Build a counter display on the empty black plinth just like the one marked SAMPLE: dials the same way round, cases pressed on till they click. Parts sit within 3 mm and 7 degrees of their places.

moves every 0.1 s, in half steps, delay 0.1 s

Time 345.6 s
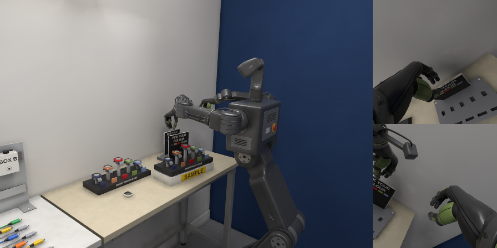C512 R532586736470593523427462557016t515531625i524562625m506562625r490540566l478539559e641559717 L479607708501600499578499437017t515469625i524437625m506437625r490460566l479461560e499560615

hold
hold
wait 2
L500502496
L502510495499502498500
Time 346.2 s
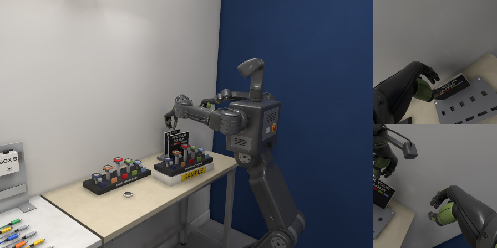C512 R532586736470593523427462557016t515531625i524562625m506562625r490540566l478539559e641559717 L479608708501600499578498437017t515469625i524437625m506437625r490460566l479461560e499560615

L502516495
L500518496
L500514496
L500510496
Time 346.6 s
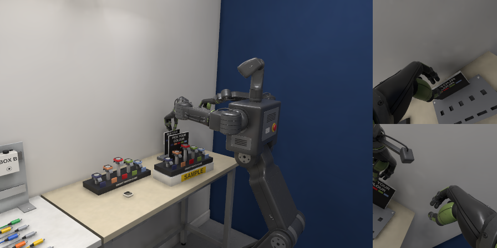C512 R532586736470593523427462557016t515531625i524562625m506562625r490540566l478539559e641559717 L479612708502600499577497437017t515469625i524437625m506437625r490460566l479461560e499562615

L500508496
L500506496
L503502496
hold
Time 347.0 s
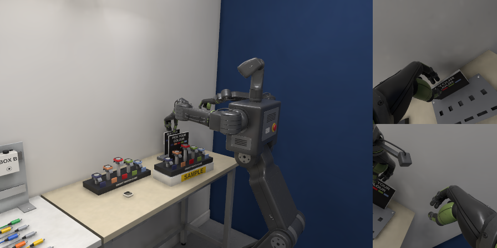C512 R532586736470593523427462557016t515531625i524562625m506562625r490540566l478539559e641559717 L479613708502600499577497437017t515469625i524437625m506437625r490460566l479461560e499563615

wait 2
Lt500494500i500505500m500505500
hold
L500498496t500494500i500506500m500505500
Lt500495500i500506500m500505500
